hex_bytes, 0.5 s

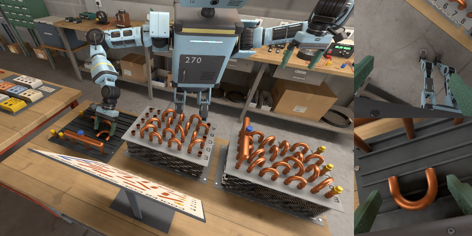R -366 656 601, -22 83 -51, -92 0 40, 96. L 508 265 637, 0 100 0, -100 0 -4, 110. Base. Camera 705, 3 67 74, 100 -5 0

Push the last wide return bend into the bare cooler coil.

8057F49368028227E4218800800800800800800000800800800
